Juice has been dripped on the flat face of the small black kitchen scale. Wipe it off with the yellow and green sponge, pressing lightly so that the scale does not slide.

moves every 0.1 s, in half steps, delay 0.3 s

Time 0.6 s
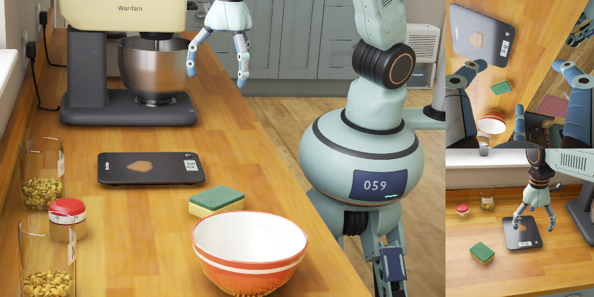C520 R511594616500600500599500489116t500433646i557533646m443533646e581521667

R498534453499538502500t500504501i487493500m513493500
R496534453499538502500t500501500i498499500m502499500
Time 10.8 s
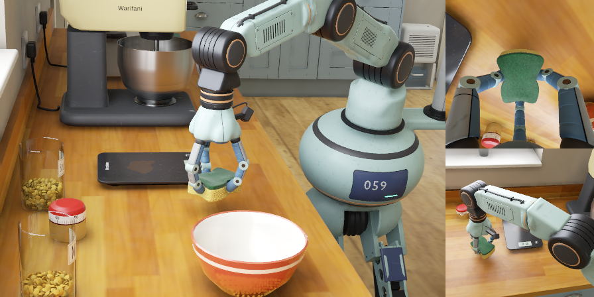C520 R505634568500600500531500405049t500468646i528517647m472516646e561563634

R500508500
hold
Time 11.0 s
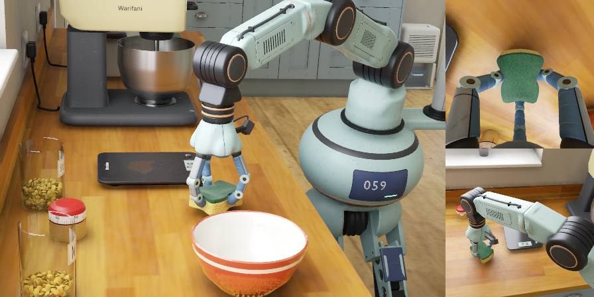C520 R506641567500600500531500405049t500468646i528517647m472516646e561566633

hold
hold
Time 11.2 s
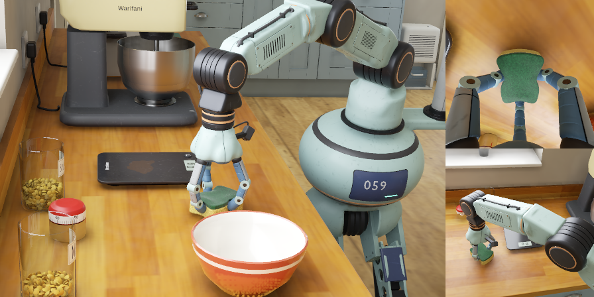C520 R506642567500600500531500405049t500468646i529517647m472516646e561566633

Rt500499500i499499499m501499500
Rt500488501i509505500m490505501
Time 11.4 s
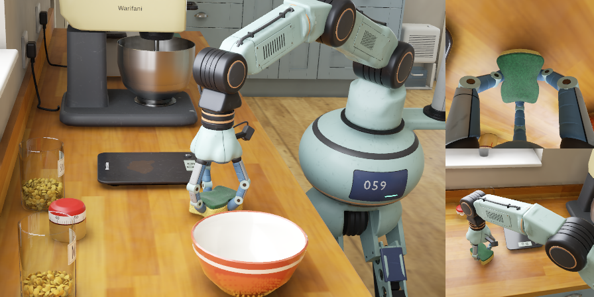C520 R506642567500600499531499405049t500468646i528517647m472516646e561566633

Rt500481500i516509500m483510501
Rt500483500i515508500m485509500
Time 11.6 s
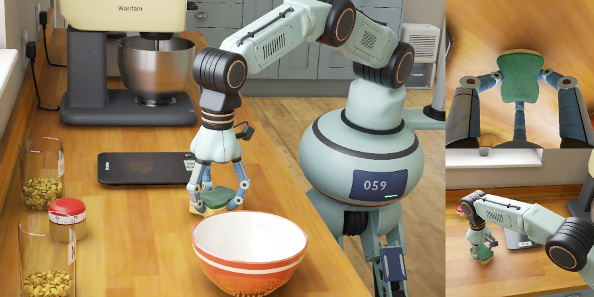C520 R506642567500600499531499405049t500468646i529517647m472516646e561566633

Rt500487499i512507499m488507499
Rt500496500i505503500m495503500
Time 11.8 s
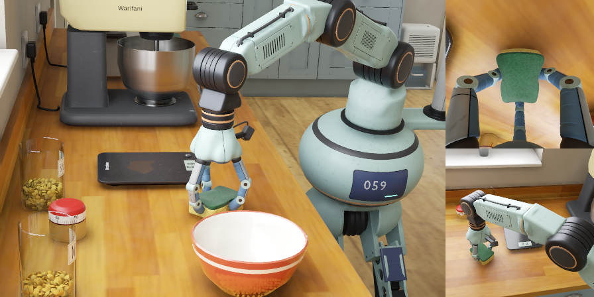C520 R506642567500600499531499405064t500460647i534520647m466519647e561566633

Ri501500500m499501500
hold
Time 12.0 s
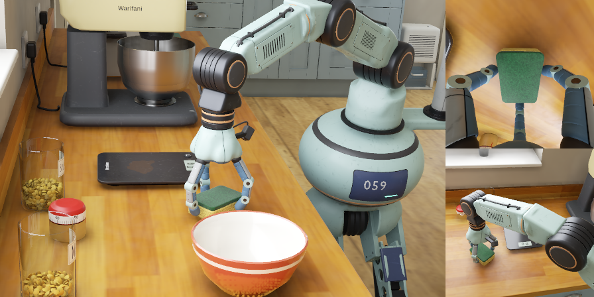C520 R506642567500600499531499405089t500447647i545526647m455526647e561566633

Rt500501500m501499500
hold
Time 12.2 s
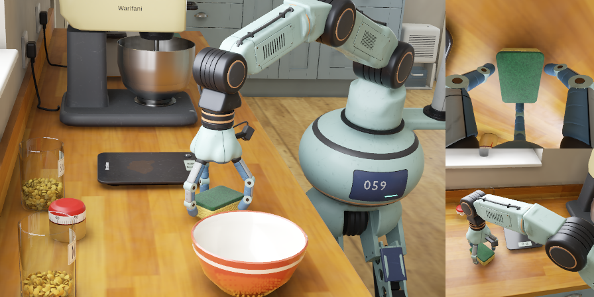C520 R506642567500600499531499405093t500446647i547528647m453527647e561566633

hold
R500480500
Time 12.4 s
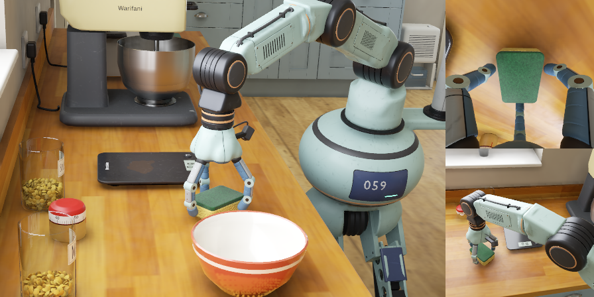C520 R506642567500600499531499405092t500446647i547527647m453527647e561566633

R500456500
R500432500
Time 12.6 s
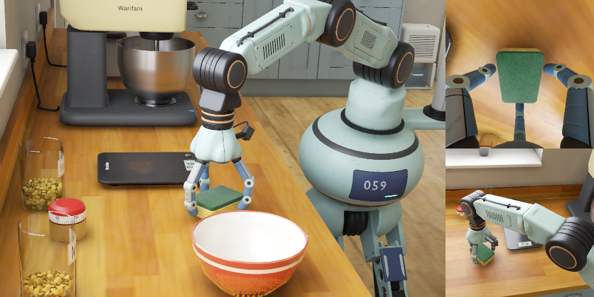C520 R506642567500600499531499405091t500447647i546527647m454527647e561566633

R500422500
R500420500
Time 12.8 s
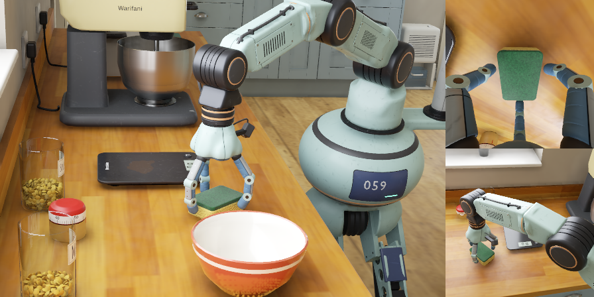C520 R506639567500600499531499405091t500447647i546527647m454526647e561566633

R499434502
R499460502
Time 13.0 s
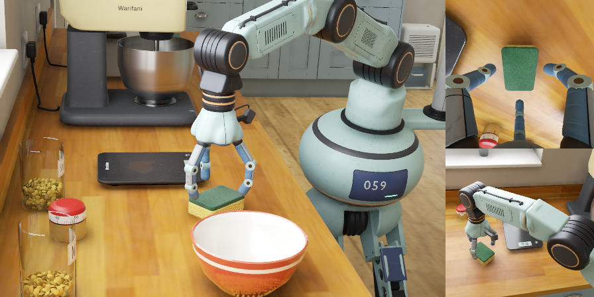C520 R506631567500600499531499405091t500447647i546527647m454526647e561564634

R500488500
hold
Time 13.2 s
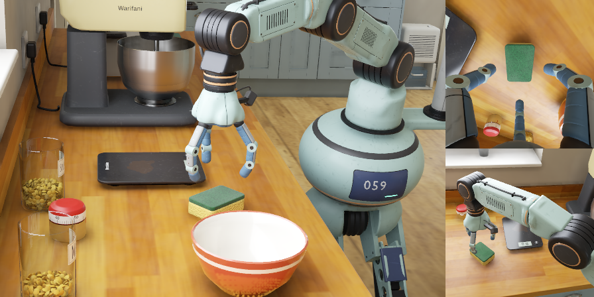C520 R506621567500600499531499405091t500447647i546527647m454526647e561563634

hold
hold
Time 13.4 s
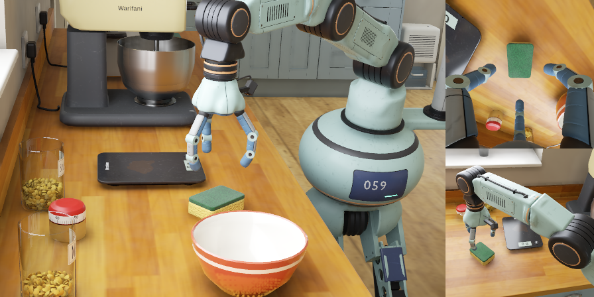C520 R506619567500600499531499405091t500447647i546527647m454526647e561563634

hold
hold
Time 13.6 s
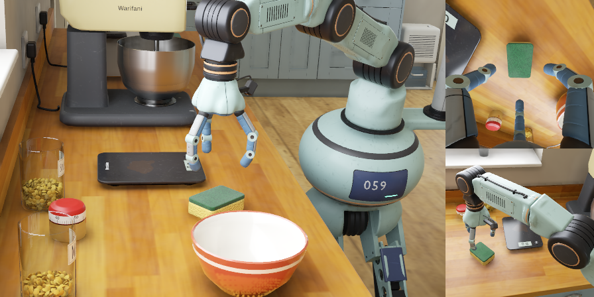C520 R506619567500600499531499405091t500447647i546527647m454526647e561564634

hold
hold
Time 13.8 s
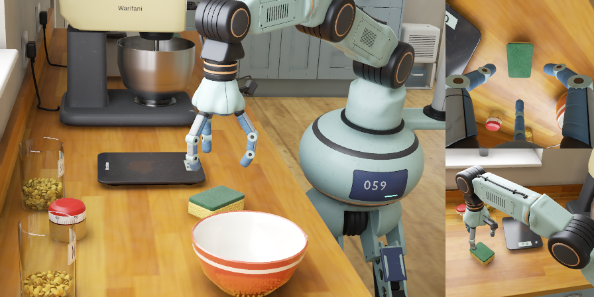C520 R506619567500600499531499405091t500447647i546527647m454526647e561564634

hold
hold
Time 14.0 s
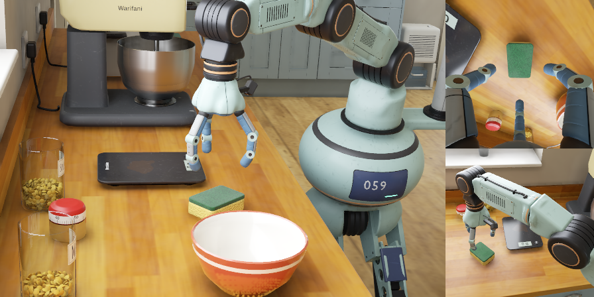C520 R506619567500600499531499405091t500447647i546527647m454526647e561564634

hold
hold
